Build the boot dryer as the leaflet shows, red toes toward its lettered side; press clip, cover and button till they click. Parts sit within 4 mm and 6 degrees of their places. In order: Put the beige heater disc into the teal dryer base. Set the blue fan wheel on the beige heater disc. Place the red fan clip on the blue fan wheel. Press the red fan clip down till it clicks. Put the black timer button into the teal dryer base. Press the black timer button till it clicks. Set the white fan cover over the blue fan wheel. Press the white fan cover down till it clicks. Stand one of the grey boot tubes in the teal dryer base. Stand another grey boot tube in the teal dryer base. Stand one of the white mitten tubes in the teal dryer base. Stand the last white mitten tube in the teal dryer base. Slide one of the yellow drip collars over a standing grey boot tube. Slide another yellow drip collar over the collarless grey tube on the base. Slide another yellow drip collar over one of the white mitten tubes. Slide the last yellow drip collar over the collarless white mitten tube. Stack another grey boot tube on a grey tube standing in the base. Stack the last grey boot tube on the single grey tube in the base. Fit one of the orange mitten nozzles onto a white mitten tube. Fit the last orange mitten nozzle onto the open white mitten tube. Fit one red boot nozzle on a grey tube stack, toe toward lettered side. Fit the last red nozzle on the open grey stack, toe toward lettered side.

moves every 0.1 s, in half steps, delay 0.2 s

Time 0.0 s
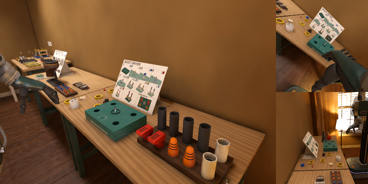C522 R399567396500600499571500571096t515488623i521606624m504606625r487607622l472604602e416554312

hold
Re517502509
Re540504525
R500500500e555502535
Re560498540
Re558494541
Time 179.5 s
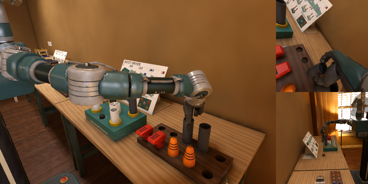C522 R548591394500600499530501595049t515514624i524579626m506577625r490540566l478539560e465531353

R496498499500500500500t500504500i500494500m500496500
Rt500504500i500494500m500496500
Rt500504500i500494500m500496500
R496494501t500501500i500498500m500501500
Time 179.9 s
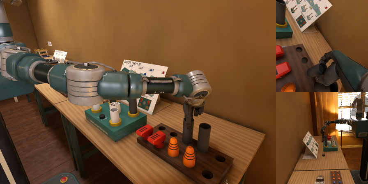C522 R548591394500600500531500595039t515518624i524572626m506572625r490540566l478539560e464531353

R496478501t501509499i499496499m500498499r500500499l501500499
R497458501t502517497i499493498m500494498r500500497l501500497
R497434501t502521495i498490497m500491497
R496414501i499489497r500500497l501500497
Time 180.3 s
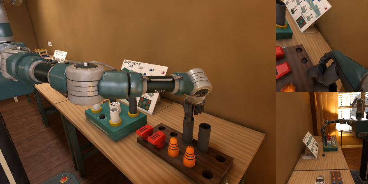C522 R548589394500600500530500595037t515519625i524570626m506572625r490540565l479539559e464531353

R490398505500498500500t502520495i499488497m500490497r500500497l501500497e503472499
R481394513500496500500r500500497e499472502
R463402530500492500500i498488497r500500497l500500498e495478494
R445420548500488500500e492486487
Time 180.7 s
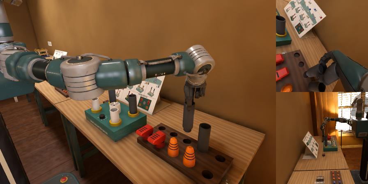C522 R547567395500600500529500596035t515521624i525570625m507571625r490540561l479539555e464525351

R428442561500484500500r500501497l500501498e489494482
R419460569500480500500e488498484
R416474574500480500500e493498489
R415480576499480502500r499501499l500501499e495498494
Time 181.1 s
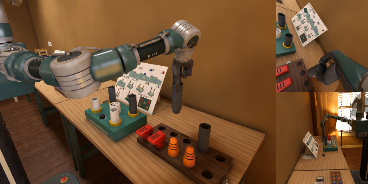C522 R533554408501600500518500598035t515521624i524570625m507571625r490540558l479540552e461523347

R415480576501480503500
R415480576502478501500
R415480576502478501500r500502499l500501499
R415480576500480500500
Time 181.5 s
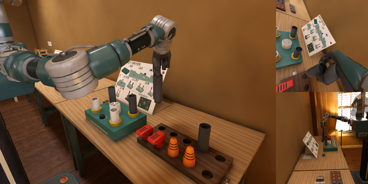C522 R515550424500600500503500600035t515521624i524570625m507571625r490541557l478541552e460522346

R416480574500480500500
R416480574502480501500
R415482576501480503500e517486531
R418480574499480502500e522488536
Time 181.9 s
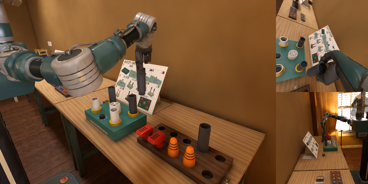C522 R499546438501600500489500599035t515521624i524570625m507571625r490543556l478542551e462522349

R418478574500480500500e523486545
R416482574500480500500
R416480574500480500500
R416482574502480501500
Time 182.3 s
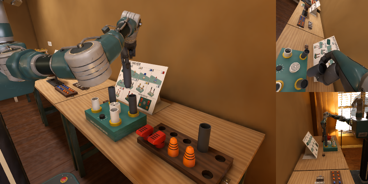C522 R479542456500600499472501596035t515521624i524570625m507571625r490543556l478542551e468518360

R418490573502480501500
R424498566500482500500
R439514552500486500500
R457530537502490501500e508506528
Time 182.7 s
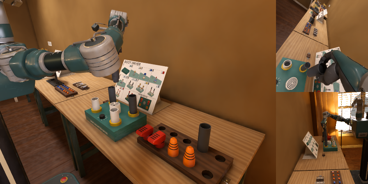C522 R462540472500600500458501591035t515521624i524570625m507571625r490543556l478542551e473516375

R477536518e503508509
R490532505500498500500e501508498
R496520499
hold
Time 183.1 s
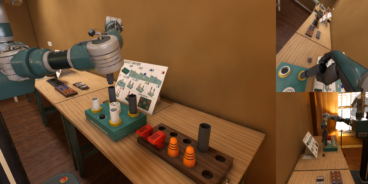C522 R457546477500600500454500589035t515521624i524570625m507571625r490543556l478542551e474517379

hold
hold
R497500501
R497502501503500499500
R497506501
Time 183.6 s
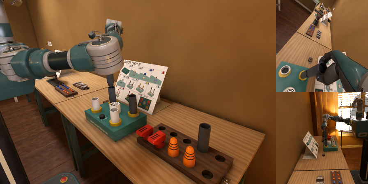C522 R457547477500600500454500589035t515521624i524570625m507571625r490543556l478542551e474517378

R497508501
R497508501
R496508501
R496508499
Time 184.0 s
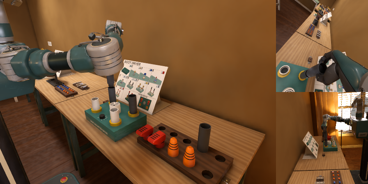C522 R457549477500600501454499589035t515521624i524570625m507571625r490543556l478542551e474518378

R498510499
R498510499
R497508501
R496508501
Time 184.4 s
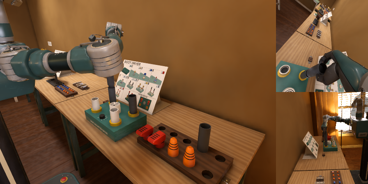C522 R457551477500600501454499589035t515521624i524570625m507571625r490543556l478542551e474519377

R496510501
R498510499
R498508499
R497506501
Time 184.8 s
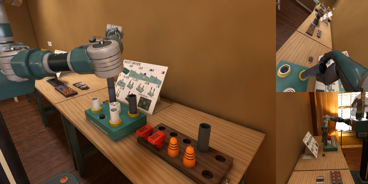C522 R457554477500600501454499589035t515521624i524570625m507571625r490543556l478542551e474520377

R496502501
hold
hold
hold
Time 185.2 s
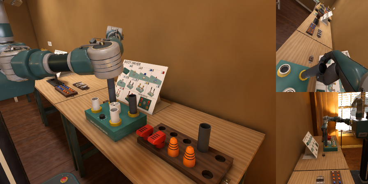C522 R457555477500600501454500589035t515521624i524570625m507571625r490543556l478542551e474521377

R498500499t501510498i499494499m500495499
R498502499t501500500i500499500m500499500
Rt500499500i500501500m500501500
R496496501t500499500i500502500m500502500
R496480501t500499500i500502500m500503500
R498462499t500498500i500503500m500503500
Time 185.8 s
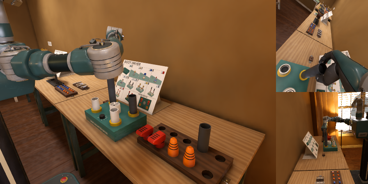C522 R457555477500600501454499589038t515518624i524571626m507571625r490543556l478542551e474521377

R501440498t500493500i500510500m500508500r500499504l500499503
R507428492500504500500t500490500i500513500m500511500
R529444467498514499500i499510500r500497504l501498506e491480474
R556470444498522499500t500496500r500499505l500499503e483492440
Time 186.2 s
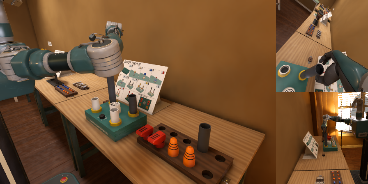C522 R457545477500600501454499589050t515514624i524579626m507579625r490542558l478541552e474517378

R571498430500526500500r500499505l500500503e478508426
R573518429500528500500r500500504l500500502e475518427
R571528430500528500500e472520430
R570528432500526500500e470514436
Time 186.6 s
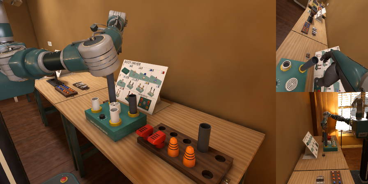C522 R468540467500600501467500594062t515508624i523586626m507585625r490540563l478540557e471517368

R570528432500526500500r500500501l501500501e470514442
R572526433498528499500
R571528430498528499500
R571528430501528498500l500499501
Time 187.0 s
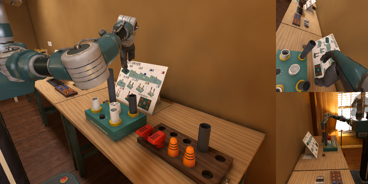C522 R486547450500600501490499599063t515508624i523586626m507585625r490540566l479540559e464521351

R571528430501528498500
R572526431498526499500
R572528431498526499500
R570528432500528500500
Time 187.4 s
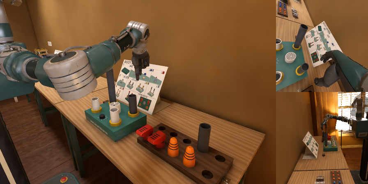C522 R500553436500600501508499600063t515508624i523586626m507585625r490540566l479539560e459523344

R571526430501528498500
R571526430499528497500
R570526432498528499500
R570528432500526500500
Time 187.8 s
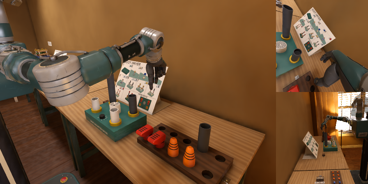C522 R517559421500600500528500596063t515508624i523586626m507585625r490540566l479539560e455524340

R572528431501526498500
R571528430501528498500
R570526432500528500500
R570526432498526499500
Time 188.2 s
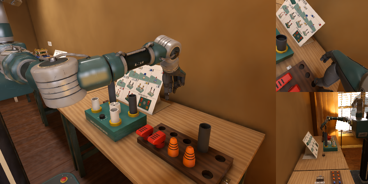C522 R533566406500600500547500588063t515508624i523586626m507585625r490540566l479539560e455525340

R567526435499526497500
R561528440499524497500
R552528449498520499500e524500529
R539528462500516500500e523498528
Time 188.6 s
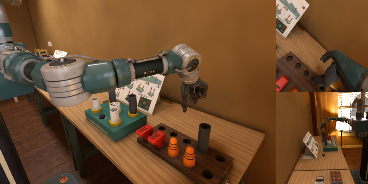C522 R549572391500600500564500577063t515508624i523586626m507585625r490540566l479539560e458526343

R525524474501512498500
R513522485
R502514494498502499500
hold
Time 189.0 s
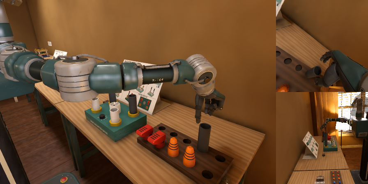C522 R558578382500600500573500568063t515508624i523586626m507585625r490540566l479539560e462526348

hold
hold
R497510501t500503500i500499500m500497500
R499524502t500505500i500497500m500495500
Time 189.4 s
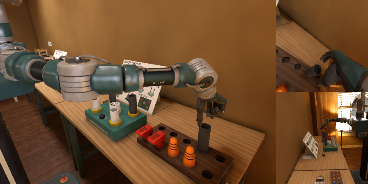C522 R559580381500600500574500567063t515508624i523586626m507585625r490540566l479539560e462526349

R499536502t500505500
R499538502t500505500i500496500m500495500
R497534501t500504500i500496500m500495500
R495524503t500504500i500496500m500495500
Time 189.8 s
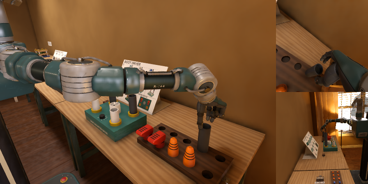C522 R560585381500600500574501567055t515512624i523583626m507581625r490540566l479539560e463528350

R495510503t500504500i500495500m500495500
Rt500504500i500495500m500495500
R496498501t500504500i500494500m500495500
Rt500504500i500494500m500495500
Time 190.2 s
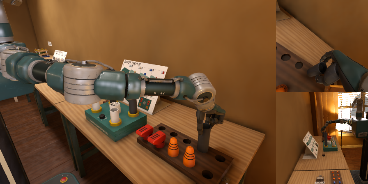C522 R560591381500600500574501567045t515517624i523578626m507575625r490540566l479539560e464530351

Rt500499500i500494500m500501500
R496494501i500493500m500501500
R496478501t500505499i500497499m500497499
R496458501t501515497i500496498m499493498r500500497l501501498
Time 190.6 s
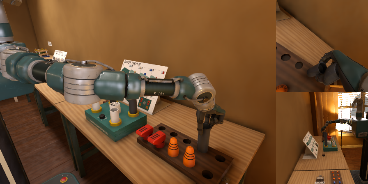C522 R560591381500600500574500567039t515518625i524571626m507572625r490540566l479539560e463529351

R487436508501496498500
R475424519501490498500t501515498i499494499m500494499r500500497l501500497
R452430537500478500500t501515497i499493499m500493498r500500497l500500497
R434442555499466502500t501517496i499491498m500491497r500500497
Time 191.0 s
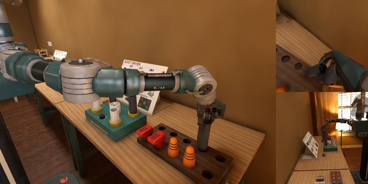C522 R559584382500600500573500568036t515520624i524571625m506571625r490540564l479540558e462528349

R426454560499462502500t501519496i499490498m500490497r500500497l500500498
R426460562502462501500t501520496m500489497r500500497l501501498
R423464564502460501500l501501498
R423464564500460500500r500501497l500501498
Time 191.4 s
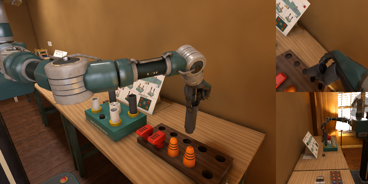C522 R547571392500600499557500582035t515521624i524570625m506571625r490540561l479540555e458525344

R425464564500462500500
R426464562501462503500
R426464562501462503500t502520495r499501499l500501499
R426464562500460500500
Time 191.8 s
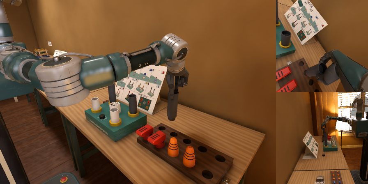C522 R531563406501600499531500595035t515521624i524570626m507571625r490541557l479541552e456524341

R426464562500460500500
R425464564501462503500r500502499l500500499
R426464562501462503500
R426466562500462500500
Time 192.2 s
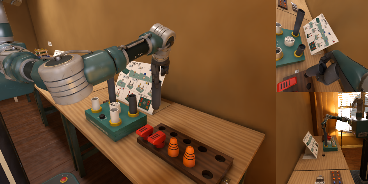C522 R514555421501600500498500600035t515521624i524570626m507571625r490542556l478542551e459524344

R429468559500464500500
R432470556500466500500
R441478548500470500500
R452488539500476500500
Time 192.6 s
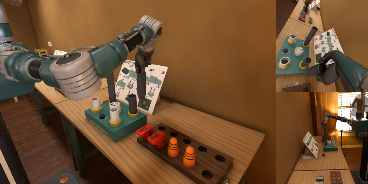C522 R500549432500600500474500597035t515521624i524570626m507571625r490543556l478542551e462524349

R466502527499484502500
R476510517501488503500
R487508508
hold
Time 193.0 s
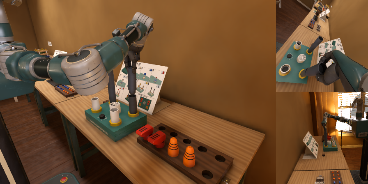C522 R490547441500600500456500590035t515521624i524570626m507571625r490543556l478542551e466524355

hold
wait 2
R498500499
Rt503520495i498490497m499489496
hold
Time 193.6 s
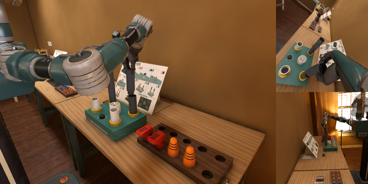C522 R489548442500600500454499589035t515521624i524570626m507571625r490543556l478542551e466524355

hold
R497500501499500496500
R496502501501500492500
R496504501501500490500
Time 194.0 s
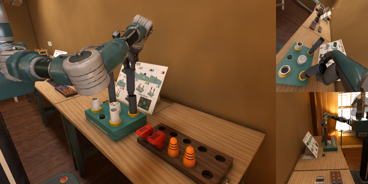C522 R489548442499600500454499589035t517520624i523570625m506570625r490543556l478542551e466524355

R496508501
R497508501
R497508501t500517496i499492498m500492497
R498508499t500514497i499493499m500493498
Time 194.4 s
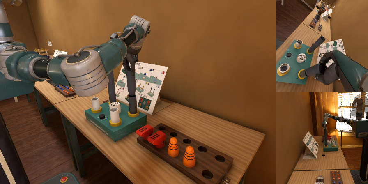C522 R489549442505600501454502589035t517520624i523570625m506570625r490543556l478542551e465524354

R496508499
R496508501t500514497
R496510501
R497510501
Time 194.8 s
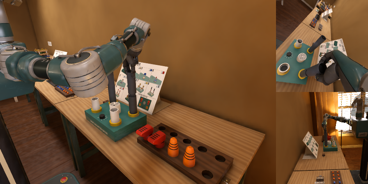C522 R489551442505600501454502589035t516520624i523570626m506570625r490543556l478542551e465525353

R498508499
R498508499
R496508501
R496506501
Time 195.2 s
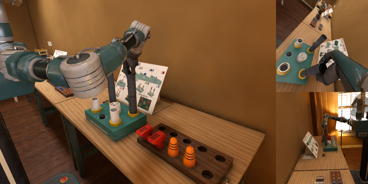C522 R489553442505600501454502589035t516520624i523570626m506570625r490543556l478542551e465525353

hold
hold
hold
R497500501t500507499i500497499m500496499
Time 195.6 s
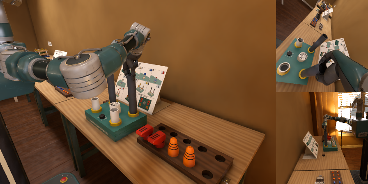C522 R489555442505600501454502589035t516520624i523570626m506570625r490543556l478542551e464525352

Rt501500500i500499500m500499500
Rt500499500i500501500m500501500
R498496499t500499500i500502500m500502500
R496480499t500499500i500503500m500503500
R496460499t500498500i500503500m500503500
R499438496500502500500t500493500i500509500m500508500r500498504l500499503
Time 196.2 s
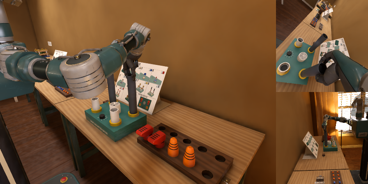C522 R489555442505600501454502589039t516518624i524572626m506572625r490543556l478542551e465525352

R507430485500506500500t499488500i500513500m500513500
R524458457499516502500i500512500m500512500r500498507l501498506
R542498427499524504500l501500503
R551530413501528504500r500500504l500500503
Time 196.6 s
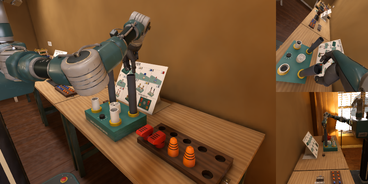C522 R491542440505600501457501590060t515509625i524584626m506584626r490541559l478541553e464523352

R550546415501530504500r500500502l500500502
R549552419501530504500r500500502
R546554420499528504500
R547554418499528504500r500500501l501500501
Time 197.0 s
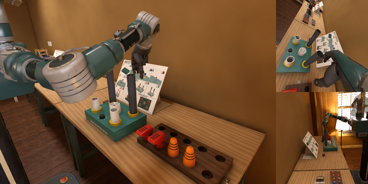C522 R502549421501600500478500597068t515505624i524588626m506588626r490541565l478540558e456524341

R549552419499528502500
R549552419501528503500
R547554418501528504500l500499501
R547554418499528504500
